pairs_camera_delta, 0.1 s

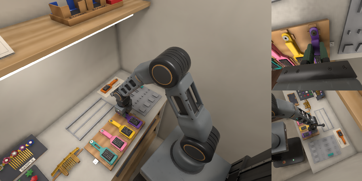R -70 137 823, -1 68 74, 57 -60 56, 20. Base. Camera 759, 1 -68 -73

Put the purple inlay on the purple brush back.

position x=-1 y=+1 z=+3 grip=-20
